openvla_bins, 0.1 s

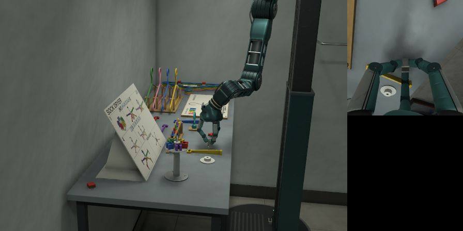R 160 107 1817, -2 96 30, 97 9 -21, 18, tips 0 -16 152, 15 9 152, -15 9 152. Base. Camera 1528, 1 -95 -30

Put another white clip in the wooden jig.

128 125 127 128 128 128 5 128 128 128 128 128 128 128 128 128 128 128 128
